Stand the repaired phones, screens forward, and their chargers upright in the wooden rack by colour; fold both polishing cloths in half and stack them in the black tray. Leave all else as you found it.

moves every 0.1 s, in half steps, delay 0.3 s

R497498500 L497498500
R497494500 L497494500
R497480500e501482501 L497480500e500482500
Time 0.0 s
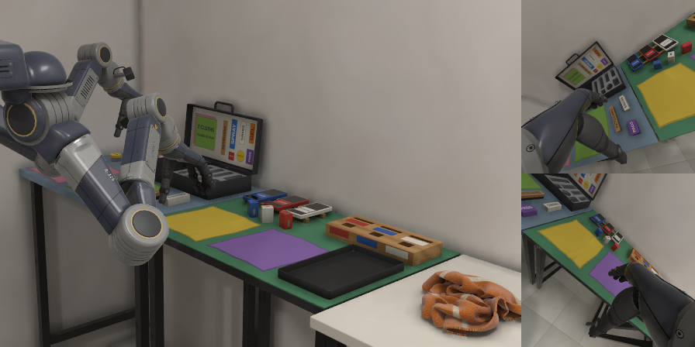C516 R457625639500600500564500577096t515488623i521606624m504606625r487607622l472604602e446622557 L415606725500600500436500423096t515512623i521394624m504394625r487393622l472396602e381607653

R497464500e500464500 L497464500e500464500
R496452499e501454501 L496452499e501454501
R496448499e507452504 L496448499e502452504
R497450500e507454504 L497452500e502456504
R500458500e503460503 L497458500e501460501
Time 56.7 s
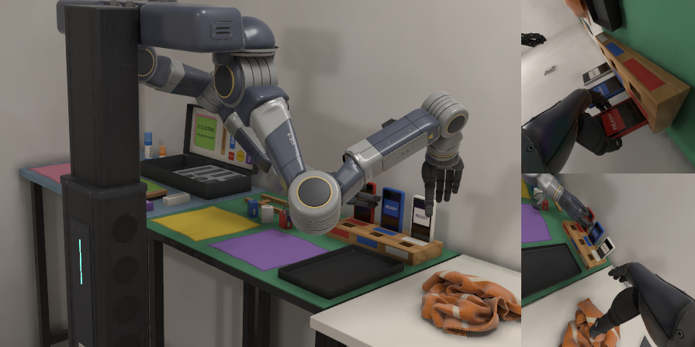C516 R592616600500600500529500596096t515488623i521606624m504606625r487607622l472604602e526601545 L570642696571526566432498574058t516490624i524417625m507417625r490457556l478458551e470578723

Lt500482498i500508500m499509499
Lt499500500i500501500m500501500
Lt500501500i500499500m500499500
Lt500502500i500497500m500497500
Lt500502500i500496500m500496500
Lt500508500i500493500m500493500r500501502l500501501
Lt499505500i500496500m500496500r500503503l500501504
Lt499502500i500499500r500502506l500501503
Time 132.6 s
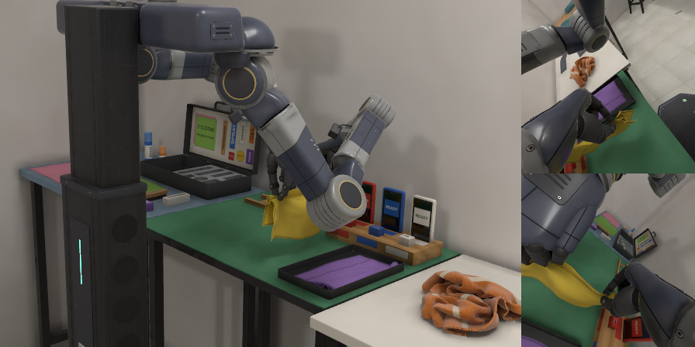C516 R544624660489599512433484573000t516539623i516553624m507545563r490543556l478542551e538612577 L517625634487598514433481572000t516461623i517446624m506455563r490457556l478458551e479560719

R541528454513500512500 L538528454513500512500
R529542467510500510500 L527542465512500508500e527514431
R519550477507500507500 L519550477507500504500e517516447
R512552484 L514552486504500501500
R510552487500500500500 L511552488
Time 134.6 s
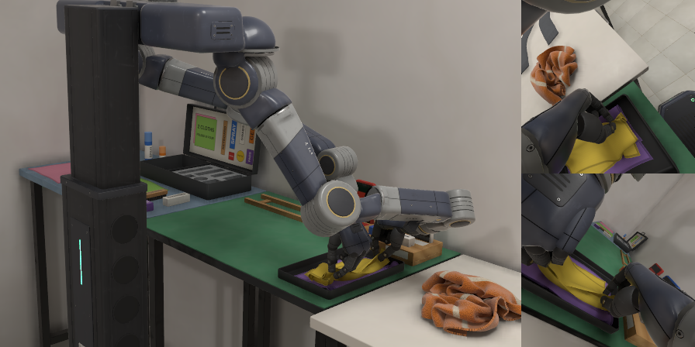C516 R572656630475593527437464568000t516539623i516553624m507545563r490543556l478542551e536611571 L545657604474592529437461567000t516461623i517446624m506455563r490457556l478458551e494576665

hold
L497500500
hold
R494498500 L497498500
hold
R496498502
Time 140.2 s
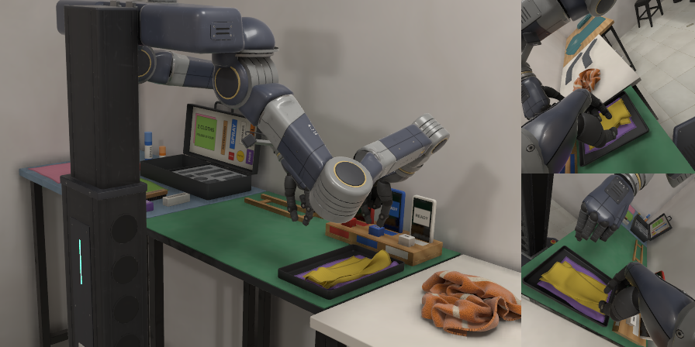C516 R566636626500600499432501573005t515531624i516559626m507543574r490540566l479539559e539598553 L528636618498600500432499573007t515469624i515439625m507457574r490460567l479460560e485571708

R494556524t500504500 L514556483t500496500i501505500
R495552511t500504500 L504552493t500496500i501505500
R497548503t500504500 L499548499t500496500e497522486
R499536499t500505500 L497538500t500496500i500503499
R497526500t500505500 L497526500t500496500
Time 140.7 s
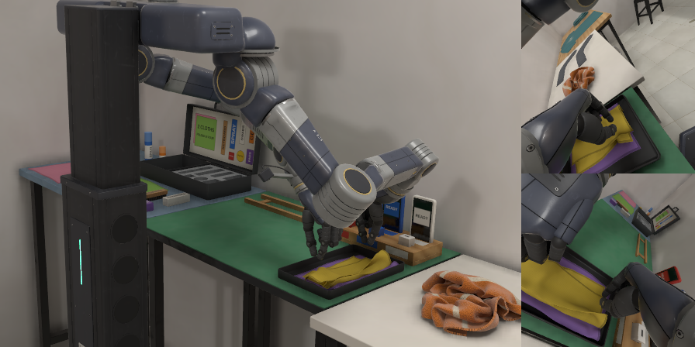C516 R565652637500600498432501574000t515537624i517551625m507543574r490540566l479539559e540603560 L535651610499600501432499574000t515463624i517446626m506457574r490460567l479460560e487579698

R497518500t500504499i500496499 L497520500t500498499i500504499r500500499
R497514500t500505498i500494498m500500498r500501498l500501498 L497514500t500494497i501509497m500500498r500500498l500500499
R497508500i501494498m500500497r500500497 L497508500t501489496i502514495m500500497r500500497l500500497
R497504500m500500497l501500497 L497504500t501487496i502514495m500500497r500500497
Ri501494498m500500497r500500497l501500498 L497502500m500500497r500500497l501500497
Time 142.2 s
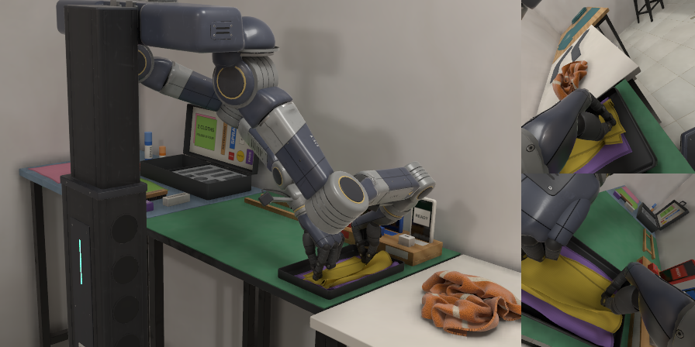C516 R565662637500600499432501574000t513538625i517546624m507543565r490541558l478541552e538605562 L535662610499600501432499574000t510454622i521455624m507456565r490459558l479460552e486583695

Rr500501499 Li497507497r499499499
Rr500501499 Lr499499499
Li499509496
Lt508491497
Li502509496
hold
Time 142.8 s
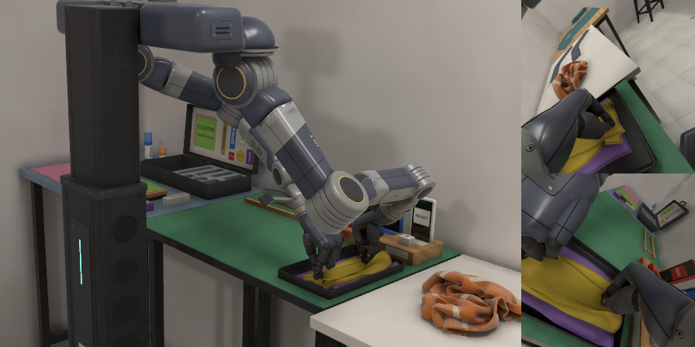C516 R565662637500600499432501574000t513538625i518546624m507545563r490543556l478542551e538605562 L535662610499600500432499574000t508453622i518456623m507455562r490457556l478458551e486583695

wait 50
R497500500 L497500500
hold
L497500500
hold
L497500500
hold
hold
hold
hold
hold
hold
R496500502 L496498502
R496500504 L494500503
R492498509 L489500506
R489500512 L486500509
R490500513501498499500 L486500509
R490500513 L487498507
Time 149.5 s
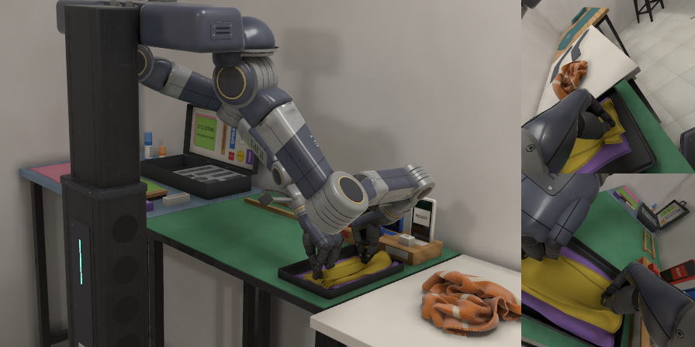C516 R565662638500600499432501574000t513538625i518546624m507545563r490543556l478542551e538605562 L535662610499600500432499574000t508453622i518457623m507455562r490457556l478458551e486584696

R492500509 L489498506
R493500504 L493500504
L496500502
hold
hold
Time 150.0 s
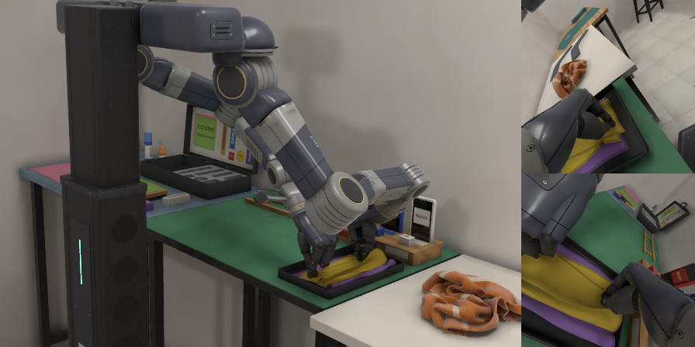C516 R563662641501600499432501573000t513538625i518546624m507545563r490543556l478542551e538606563 L532662612499600500432499574000t508453622i518457623m507455562r490457556l478458551e484585699

R504494501500502500500
R508490500
R515492493
R521496484
R522498480
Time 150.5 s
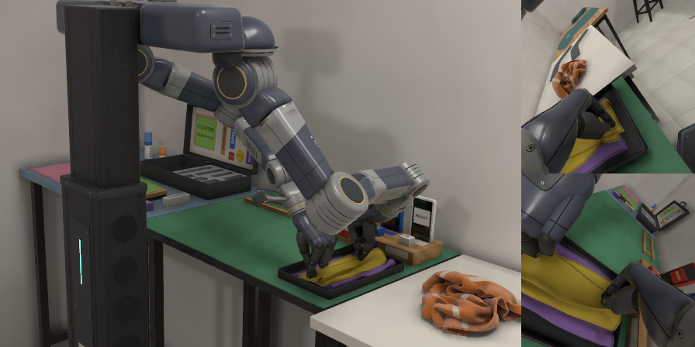C516 R563661641501600499432501574000t513538625i518546624m507545563r490543556l478542551e538606564 L532662612499600500432499574000t508453622i518457623m507455562r490457556l478458551e484585699

R521498481
R521498481e510488496
R519500480500500500500e510488496
R516500480
R515500481
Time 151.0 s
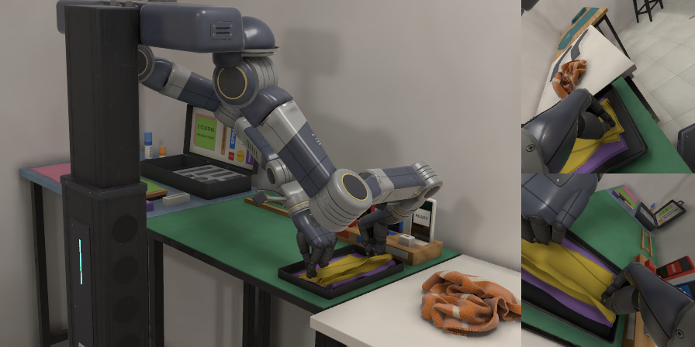C516 R569661637501600499432501574000t513538625i518546624m507545563r490543556l478542551e539604563 L532662612499600501432499574000t508453622i518457623m507455562r490457556l478458551e484585699

R515500484
R512496487
R505480491
R498460496
R494452497
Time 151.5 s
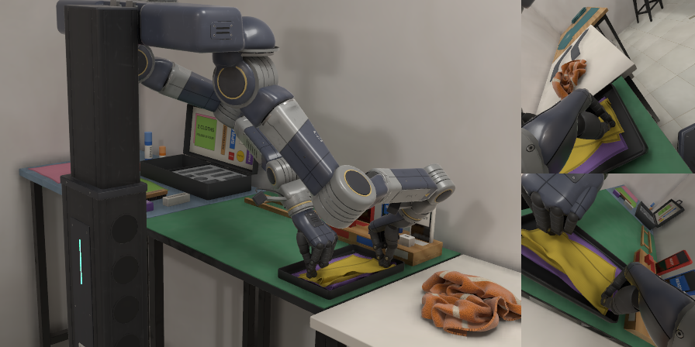C516 R575661632500600500432501574000t513538625i518546624m507545563r490543556l478542551e541602562 L532662612499600500432499574000t508453622i518457623m507455562r490457556l478458551e484585699

R496456499
R496474499
R497492500
Rt502504499i499504501m500499503r500499503l501499502
Ri500505501m500499506r500498506l501498505
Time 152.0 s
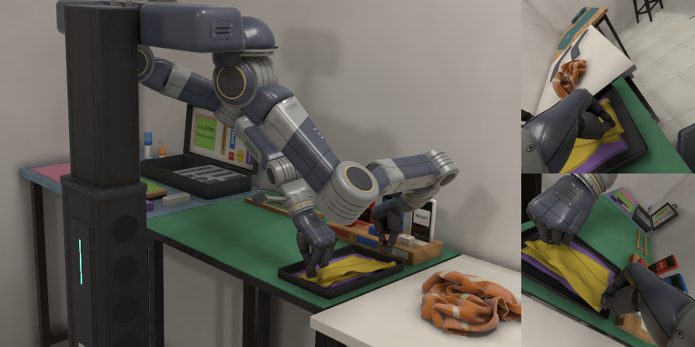C516 R575651630501600499433501574000t513538625i518547624m507545563r490543556l478542551e542600560 L532662612499600500432499574000t508453622i518457623m507455562r490457556l478458551e484585699

Rm500499508r500498507l501498506
R496500502t501507498i501496499m500500504r500500503l500499503
R488510510e501500501
R478522520m500500498r500501499l500500499
R478528523r500500499
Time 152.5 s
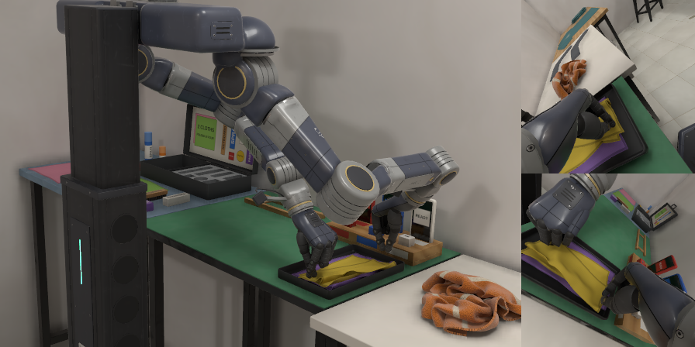C516 R575651631501600499432501574000t514541625i517553626m507544570r490541563l479539557e542600560 L532662612499600500432499574000t508453622i518457623m507455562r490457556l478458551e484585699

R481528520r500500499
R486524512r500500499
R490522507t501505498l500501499
R492516506
R489510509t501504498
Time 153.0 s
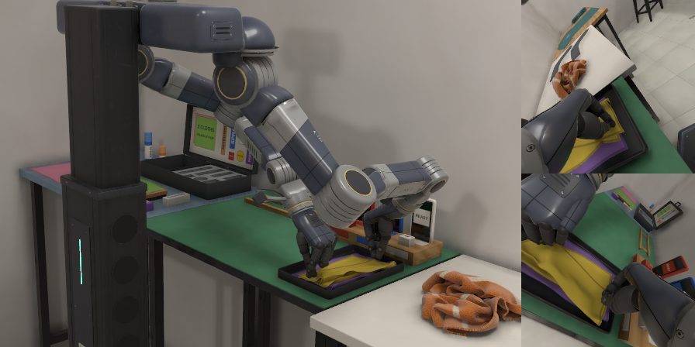C516 R570658635500600499432501574000t514541624i517552626m507544569r490541561l478539556e541602562 L532662612499600500432499574000t508453622i518457623m507455562r490457556l478458551e484585699

R486504512l501500500
R485500513
R486498512
R489498512i501497499
R493498507i501494498
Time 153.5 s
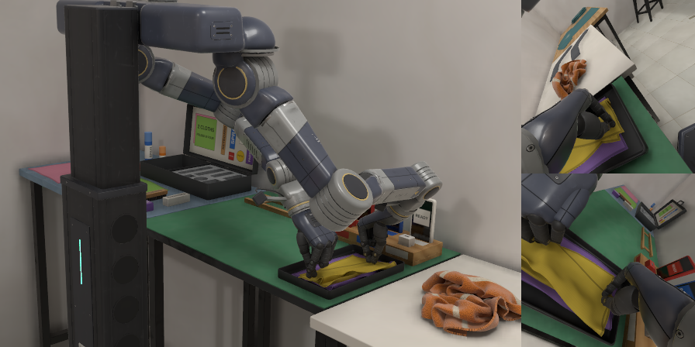C516 R568661638500600499432501574000t514541624i517551626m507544568r490541561l479540555e540604563 L532662612499600501432499574000t508453622i518457623m507455562r490457556l478458551e484585699

R496498502t502510497i502489495
Rt502514495i502484493m500500498r500501498l500500499
Rm500500497r500501497l500500498
R499496499t502506499i500497499m500500497
R505488491t502505499i501498500m500501498l500501499
R514478483i501498499m500501500r500500501
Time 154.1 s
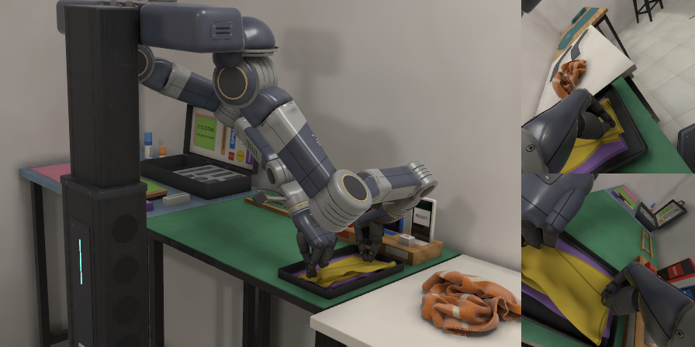C516 R567661640501600499432501574000t513541624i518549625m507544568r490542560l479540555e539605564 L532662612499600500432499574000t508453622i518457623m507455562r490457556l478458551e484585699

R521478475t502504499m500500502l500500501e512482490
R526486470
R525498474t502504498r500499501l501499501
R517508483i501497499m500500501
R507516493
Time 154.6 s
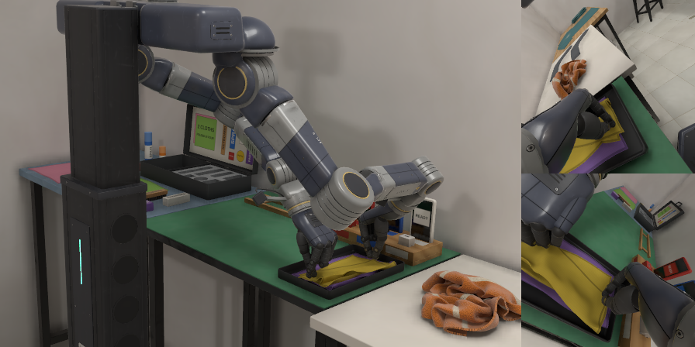C516 R570658636501600499432501574000t513541624i517552625m507544566r490542559l478541553e541603562 L532662612499600500432499574000t508453622i518457623m507455562r490457556l478458551e484585699

R499518499l500500501
R492510506t501503499
R486502512t502506498i501492497m500500501r500500501
R483500515t502511497i501487495m500500499r500501500l500500499
R482500516t502513496i501485494m500500498r500501498l500501498
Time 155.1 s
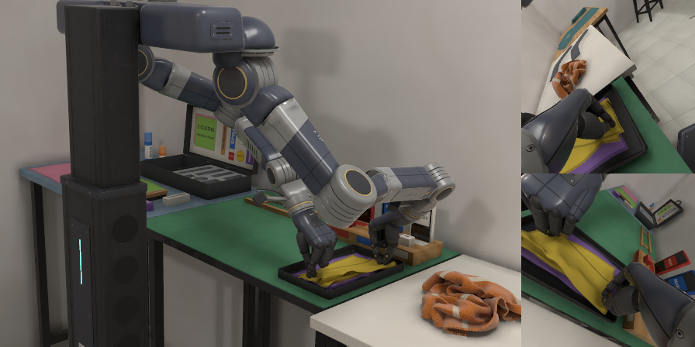C516 R574661632500600500432501574000t514541623i518552625m507544568r490541560l479540554e541602562 L532662612499600500432499574000t508453622i518457623m507455562r490457556l478458551e484585699

R483498515t503514496m500500497
R488498510i501486494m500500497r499501497l500501498
R492498506i501486494l500501498
Rm500501498r500501498
Rt504514496i502485494
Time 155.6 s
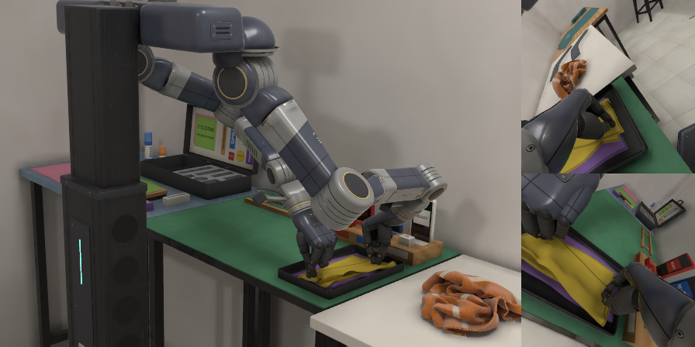C516 R570661636501600499432501574000t513542624i519550625m507544565r490542558l478541553e540604563 L532662612499600500432499574000t508453622i518457623m507455562r490457556l478458551e484585699

Rt503505499i501496499m500501498r500501498l500500499
R497500500t503504498i501498499m500500501r500500501l501499501
Ri501494498m500499504r500498504l501499503
R493500502500498500500t504510497i502490496m500499505l501499503
R489500506t504516495i502486494m500500502r500500501l500500501
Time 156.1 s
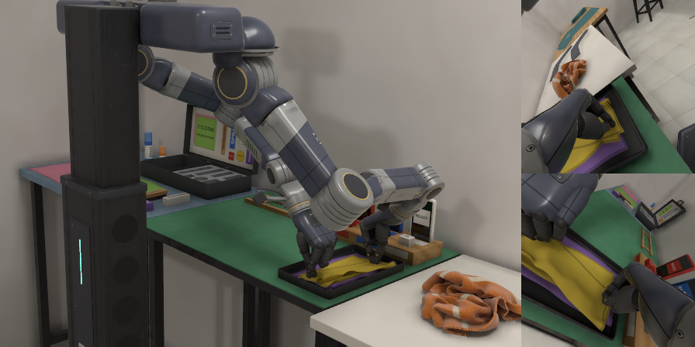C516 R570661637501600499432501574000t512541625i517550625m507545562r490543556l478542551e540604563 L532662612499600501432499574000t508453622i518457623m507455562r490457556l478458551e484585699

R486500512m500500498r500501498l500500499
R486498512i500486494l500501498e504498501
R489498509m500500497r500501498
R493498504l500501499
Rm500501499r500500499l500500499
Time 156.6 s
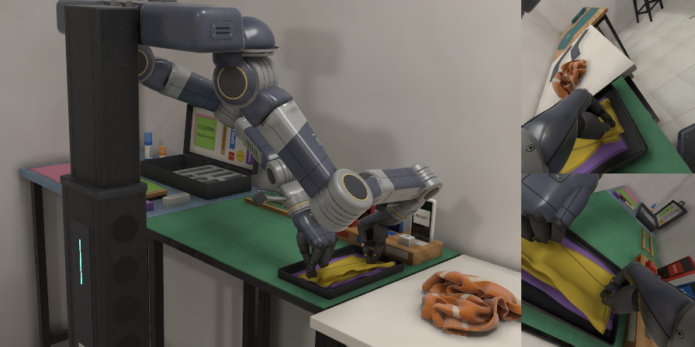C516 R568662638500600499432501573000t513543624i522548625m507544565r490542558l478541553e540604564 L532662612499600500432499574000t508453622i518457623m507455562r490457556l478458551e484585699

hold
hold
hold
Rt504497502i495507502m500499501r500500501l501500501
Rm500499505r500499504l501499504
Ri497505501m500499507r500498506l501498505
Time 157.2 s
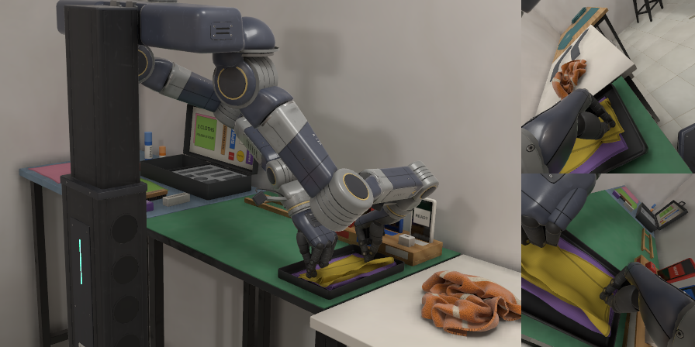C516 R567662639500600499432501573000t511546623i521544623m507545563r490543556l478542551e540605564 L532662612499600500432499574000t508453622i518457623m507455562r490457556l478458551e484585699

Rt507506498i501493497
Rt508511496i502488495m500500501r499500500l501500500
Rt508512496i502487495m500500497r500500497l500501498
hold
Rm500500497r500501497l500500498
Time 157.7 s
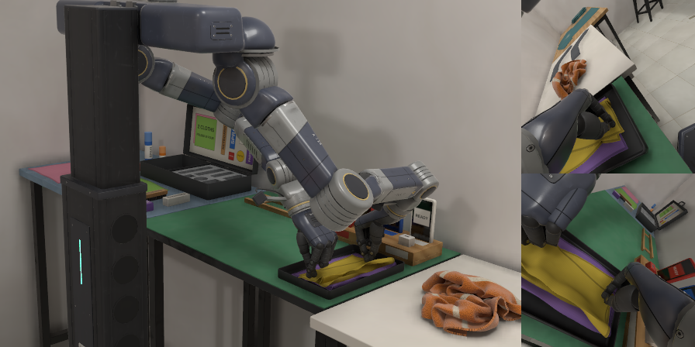C516 R567662639500600499432501573000t509545623i518546624m507544570r490541562l479540556e540605564 L532662612499600500432499574000t508453622i518457623m507455562r490457556l478458551e484585699

Rm500500497l500501498
Rt507497501i499507502m500500499r500501500l501500500
Ri500507502m500500504r500499504l501499503
Rt506497501i500506502m500499506r500499505l500498505
Rt507507499i502494498m500500504l500499503
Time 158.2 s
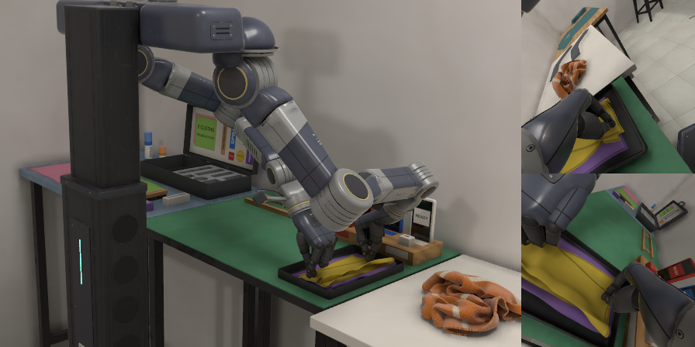C516 R567662639500600499432501573000t508546623i518544623m507544565r490542558l478541553e540605564 L532662612499600500432499574000t508453622i518457623m507455562r490457556l478458551e484585699

R496500502t507511496i502488495m500500499r500501499l500501499
R493500504t507511497i501488495m500500497r500500497l501501498
R487498507t506510497m500500497r500500497l501501498
R486498509i498493497m500500497r500500497l500501498
R488498510i501492496m500500497l500500498
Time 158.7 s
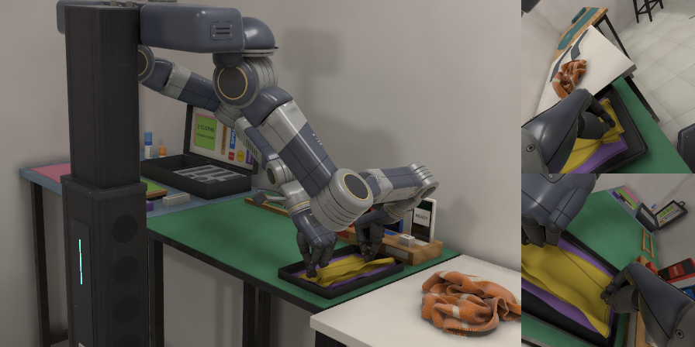C516 R567662639500600499432501573000t511548622i522542623m507544569r490541561l479540556e540605564 L532662612499600500432499574000t508453622i518457623m507455562r490457556l478458551e484585699

R486498512m500500497r500501497l500500498
R483500512m500501498l500501498
R483500512m500501498r499501499
R486498512499502499500r499501499
R489498509
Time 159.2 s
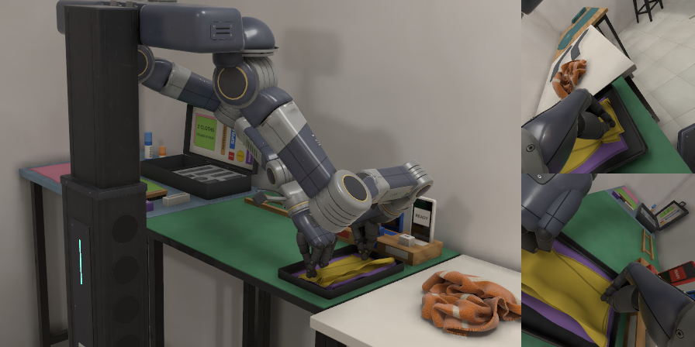C516 R564662642500600499432501573000t507547622i518542622m507544565r490542557l479541552e539606565 L532662612499600500432499574000t508453622i518457623m507455562r490457556l478458551e484585699

R489498506m500500499
hold
R496500502
hold
hold
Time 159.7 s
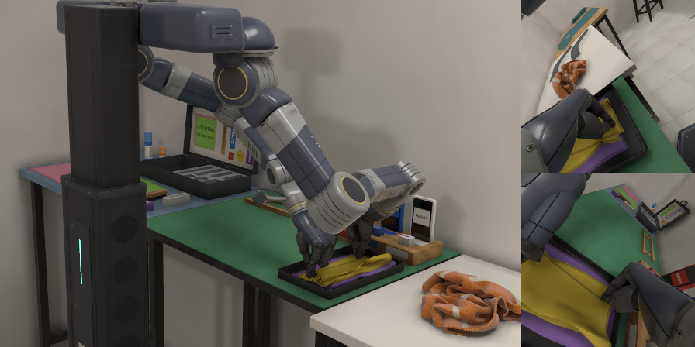C516 R561662644501600499432502574000t507547622i518541622m507545563r490543556l478542551e539607565 L532662612499600500432499574000t508453622i518457623m507455562r490457556l478458551e484585699

Rl500500499
Rt507496502i498509503m500499504r500499503l501499502
Ri499510503m500498507r500498506l501498505
Rt507496502m500499508r500498507l501498506
Rt507503499i501497499
R497492500t507501500i500499500 L497494500t508495499i501505498m500501501r500500501l500500501
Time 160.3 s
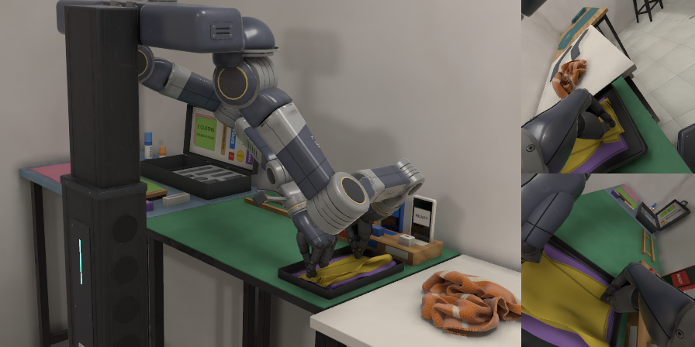C516 R561662645501600499432502574000t507547622i518542623m507545564r490542557l478542552e539607565 L532662612499600500432499574000t508453622i518457623m507455562r490457556l478458551e484585699

R497484500t507489502i498512503m500500502r500500501l500500501 L497484500t508508501i499490502m500501505r500501502
R499468499t506477502i498522503m500500502r500500502l500500502 L497468500t506522503i497474504m500501508r500502505l501502504
R499448499t505475502i497532503m500500502e514482491 L497450500t506525502i497471503m500499508r500502508l501503507e510468510
R500436494t505480502i498524502r500500502e517476488 L494438503t506522502m500500506
R501432484i498510500e512478484 L490432507i499488499m500501504r500500504
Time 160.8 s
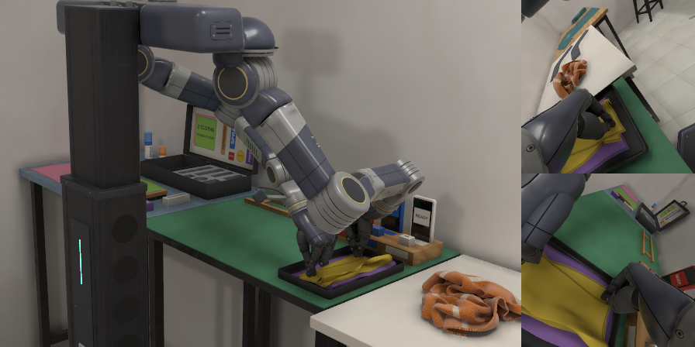C516 R561660645501600499432502574000t508546622i518544623m506544572r490540564l479539558e539606565 L532661612499600501432499574000t508455622i519457623m507456564r490458557l478458552e484584699

R502436469e505480477 L483436515m500500501r500500502l500500502
R506446453t501499500e498482468 L478444523m500500501
R508452442e492482465 L474452528
R507454438501498501500e488482464 L472456529
R508456436 L473456532
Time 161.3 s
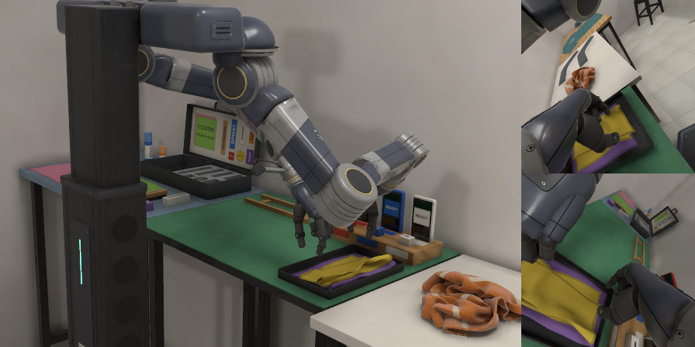C516 R562643640501600499432502574024t514520625i515574626m507544574r490540566l479539559e541600558 L530643615500600500432499574025t515481624i515426626m507456573r490460566l478461559e485573707

R510458435 L471456533
R508458436 L471458530501500501500
R508460439 L472460529
R507466449 L477466525
R505476466 L483476517
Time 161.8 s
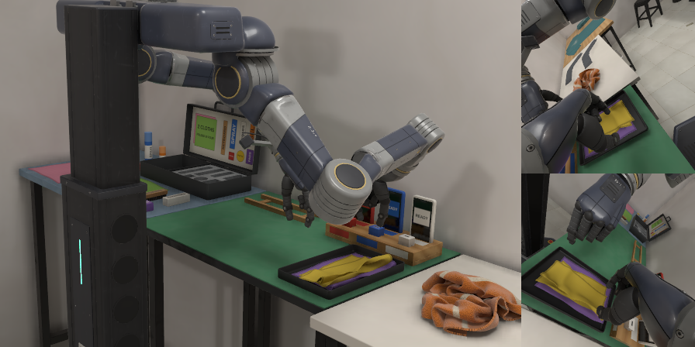C516 R565631622501600500432501573024t515520625i515574626m507544574r490540566l479539559e536596548 L523631623500600500432499573025t515481624i515425625m507456574r490460566l478461560e480567717

R501486482 L490486510
L496494504
R499498499
hold
hold
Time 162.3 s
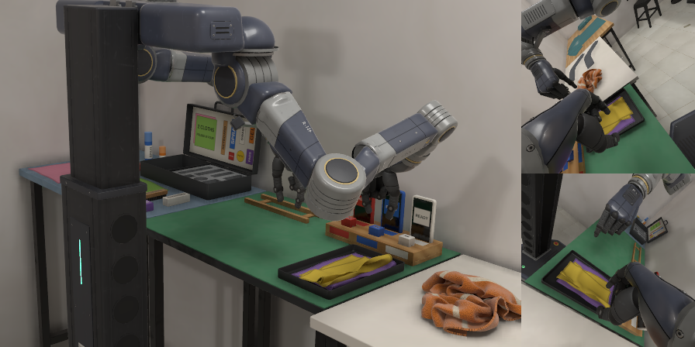C516 R567624612501600500432501573024t515520625i515574626m507544574r490540566l479539559e535593545 L519624628499600501432499573025t515481624i515425625m507456574r490460566l478461560e476564721

hold
hold
hold
hold
hold
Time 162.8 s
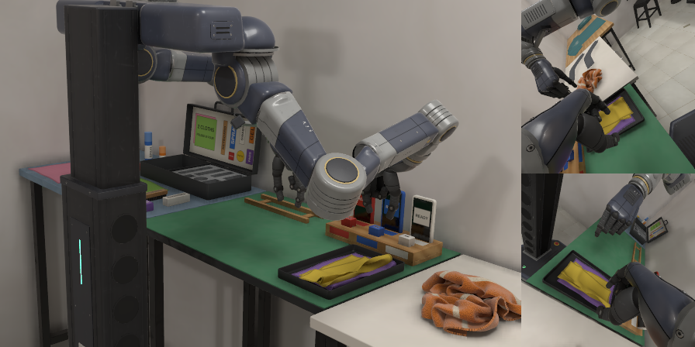C516 R567624612500600500432501573024t515520625i515574626m507544574r490540566l479539559e535593545 L519624628499600501432499573025t515481624i515425625m507456574r490460566l478461560e476564721

hold
hold
hold
hold
hold
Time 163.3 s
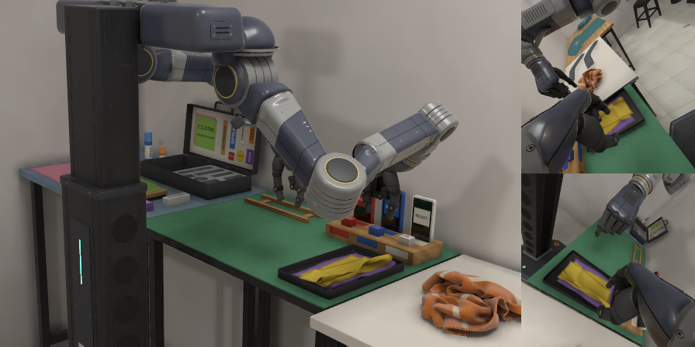C516 R567624612500600500432501573024t515520625i515574626m507544574r490540566l479539559e535593545 L519624628499600501432499573025t515481624i515425625m507456574r490460566l478461560e476564721

done
